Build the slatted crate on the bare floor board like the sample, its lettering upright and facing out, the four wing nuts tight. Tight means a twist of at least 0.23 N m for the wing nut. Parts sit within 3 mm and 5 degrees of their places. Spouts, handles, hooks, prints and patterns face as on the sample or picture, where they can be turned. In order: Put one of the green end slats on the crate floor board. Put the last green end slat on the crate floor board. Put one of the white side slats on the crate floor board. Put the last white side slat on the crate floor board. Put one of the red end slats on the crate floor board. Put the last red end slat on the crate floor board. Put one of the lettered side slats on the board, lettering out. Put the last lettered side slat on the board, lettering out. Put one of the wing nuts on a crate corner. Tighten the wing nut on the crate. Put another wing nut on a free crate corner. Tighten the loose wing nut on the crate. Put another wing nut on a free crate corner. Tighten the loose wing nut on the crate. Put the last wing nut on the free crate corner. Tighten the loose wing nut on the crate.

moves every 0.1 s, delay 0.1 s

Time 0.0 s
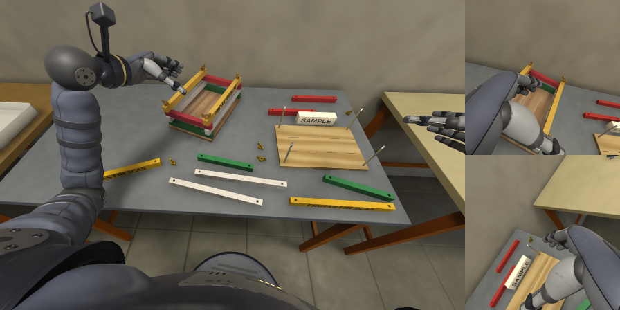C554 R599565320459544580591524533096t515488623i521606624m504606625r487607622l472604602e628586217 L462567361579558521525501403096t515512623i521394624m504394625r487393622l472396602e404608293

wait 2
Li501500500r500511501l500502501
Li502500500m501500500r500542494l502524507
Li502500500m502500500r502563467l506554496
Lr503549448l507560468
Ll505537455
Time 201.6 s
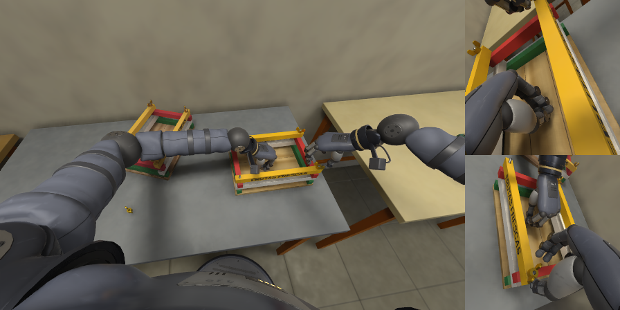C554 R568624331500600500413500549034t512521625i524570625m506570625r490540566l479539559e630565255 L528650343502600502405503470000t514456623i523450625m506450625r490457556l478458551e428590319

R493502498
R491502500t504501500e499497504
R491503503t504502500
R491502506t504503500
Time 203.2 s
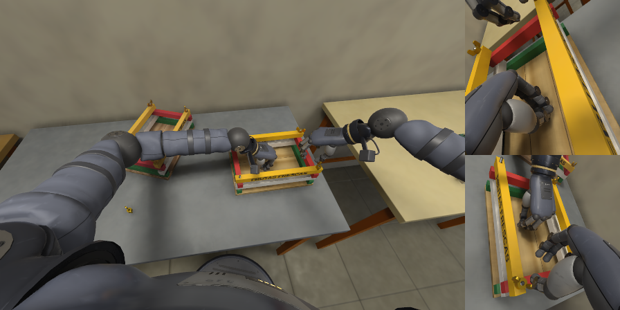C554 R566624337500600500413500549027t514528624i524570625m506570625r490540566l479539559e628565261 L529650343503600502405503470000t514456623i523450625m506450625r490457556l478458551e428590319

R510503497t499494501
R507503494
R505503493t501495500
R502503493t502496500
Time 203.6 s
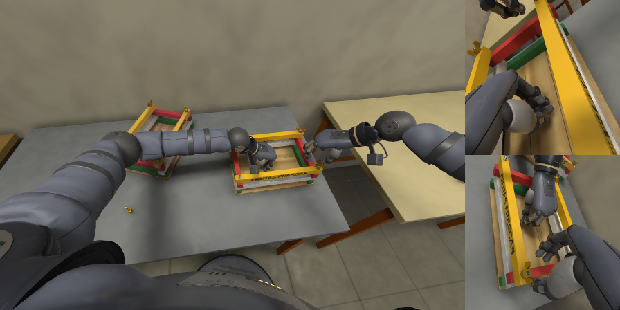C554 R569624334500600500413500549031t512524624i524570625m506570625r490540566l479539559e630565257 L528650343503600502405503470000t514456623i523450625m506450625r490457556l478458551e428590319

R499503493
R496503494t503497501
R494502496
R493502498t504499501
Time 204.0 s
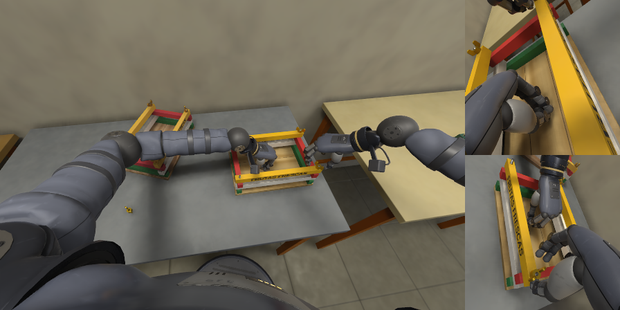C554 R567625330500600500413500549035t512520625i524570625m506570625r490540566l479539559e631565255 L528650343502600502405503470000t514456623i523450625m506450625r490457556l478458551e427590319

R491502500t504501500
R491502503t504503500
R491502506t504504500e496498510
R493502510t503505499
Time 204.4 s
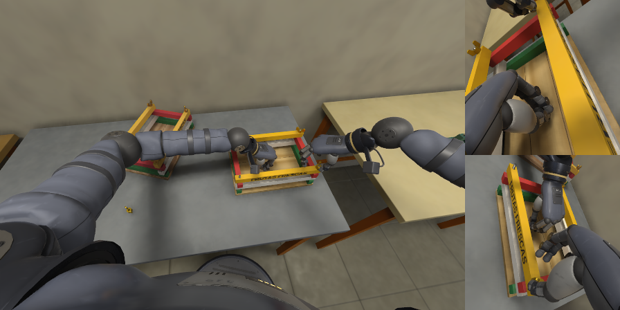C554 R563625330500600500413500548037t516518625i524570625m506570625r490540566l479539559e630565257 L528650343502600502405503470000t514456623i523450625m506450625r490457556l478458551e427590319

R495500511t502507499
R498494507t501508499
R504487502t499508499
R518488499t498508499
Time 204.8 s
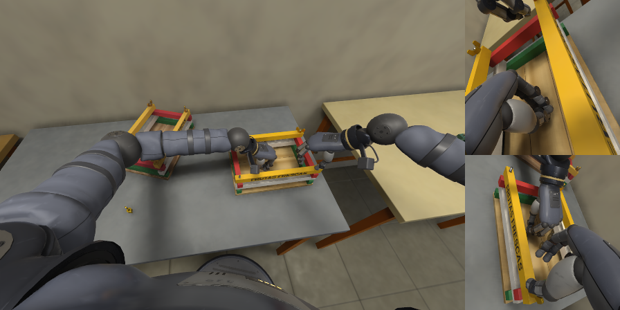C554 R562622331500600500413500549032t518523625i524570625m506570625r490540566l479539559e630564258 L528650343502600502405503470000t514456623i523450625m506450625r490457556l478458551e428590319

R528493497t497505499
R523498499t498499500
Rt499497500
hold
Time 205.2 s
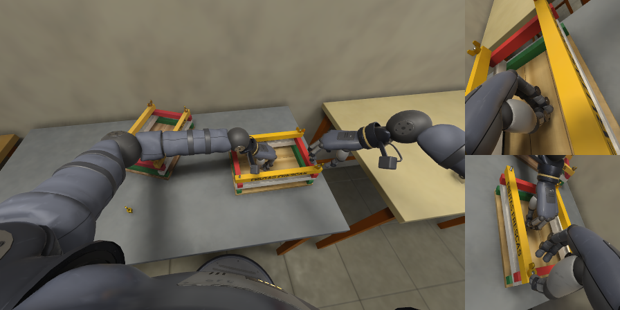C554 R570619330500600500413500549030t516525624i524570625m506570625r490540566l479539559e631562253 L528650343502600502405503470000t514456623i523450625m506450625r490457556l478458551e427590319

R501503504499500500500
R502502504499499500500t500503500i500496500m500497500
R502502504499496500500t500504500m500496500
R502503504499492500500i500496500m500496500
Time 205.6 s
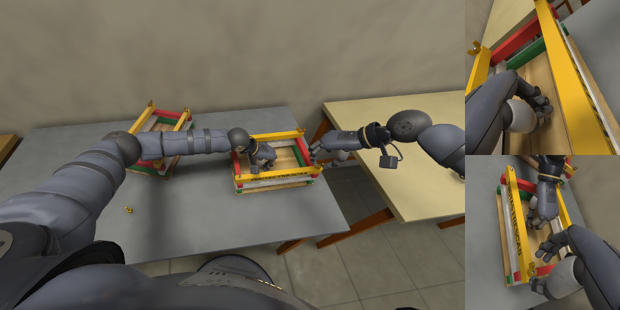C554 R570619330500600500411500546026t515526624i524567625m506568625r490540566l479539559e631562254 L528650343502600502405503470000t514456623i523450625m506450625r490457556l478458551e427590319

R502503504499488500500t500503500i500496500m500496500
R502502503500483501500t500503500i500496500m500496500
R502502503500478501500t499503500i500496500m500496500
R502503503500473500500t499503500e491503520
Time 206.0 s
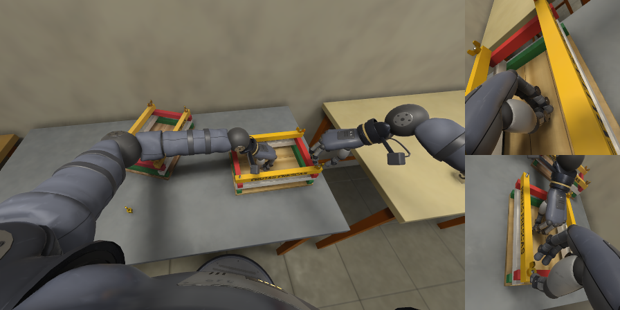C554 R570620330500600500403500524017t515530624i524562625m506563625r490540566l479539559e630564258 L528650343502600502405503470000t514456623i523450625m506450625r490457556l478458551e427590319

R503503503499463500500t500503500
R503502503499453500500t500501500
R503502504500449500500t500503499i500498499m500498499e476502540
R503502505500448500500t500499500i500501500m500501500e473497541
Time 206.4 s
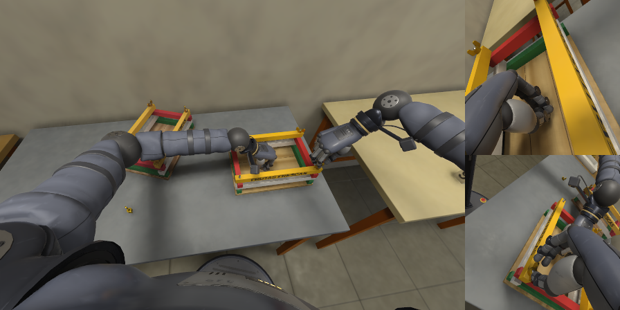C554 R571620329500600500408500462013t515533624i524561625m506561625r490540566l479539559e622566272 L528650343502600502405503470000t514456623i523450625m506450625r490457556l478458551e427590319

R504502504499448500500t500504499i500498499m500498499
R503502504499449500500t501509498i499496499m500496499r500500497l500500498
R502502505499457500500t501512496i499494498m500494498l501500497e477492526
R502503505500467500500t501509497r500500497e483482521
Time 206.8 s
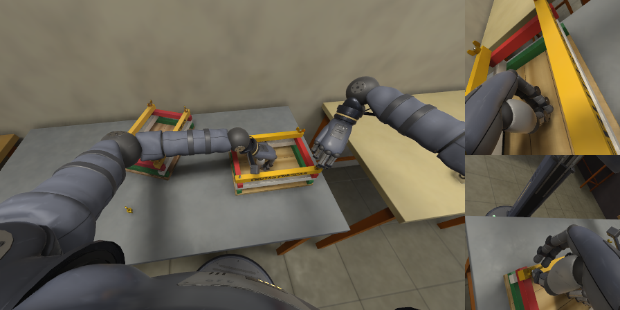C554 R571620330499600499455499411001t516541622i523557624m506557623r490540563l479539558e611564285 L528650343503600502405503470000t514456623i523450625m506450625r490457556l478458551e428590319

R503507504500477499500t499491503i501505502m500504502r500500502l500500502e489484513
R503512503500484499500r500500502l500500502e491493510
R502515503499492500500r500500502
R501514504500499500500i500501500r500500502l500500501
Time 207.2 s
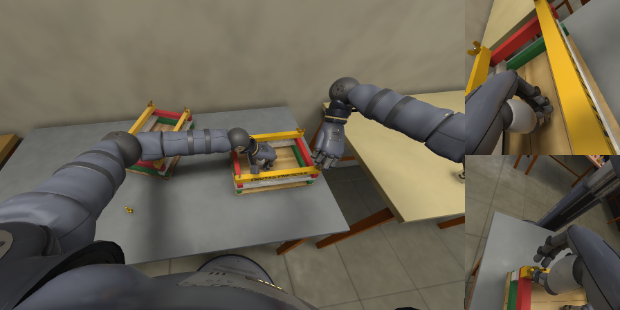C554 R572623330500600499479499402013t515533624i524561626m506561625r490540565l479539559e608560290 L528650343503600502405503470000t514456623i523450625m506450625r490457556l478458551e428590319

R502510503500509500500t500499500
R502505502500519500500
R501503502499530500500
R500502502500537500500e519501481
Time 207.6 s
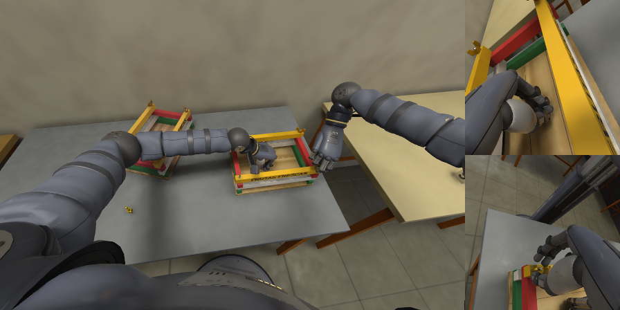C554 R571625330500600499455500411014t515532624i524561625m506562626r490540566l479539560e611562286 L528650343503600502405503470000t514456623i523450625m506450625r490457556l478458551e428590319

R500502502500541500500
R500502503500541501500
R500502503500541501500t501501500
R500502503500541500500m500498499
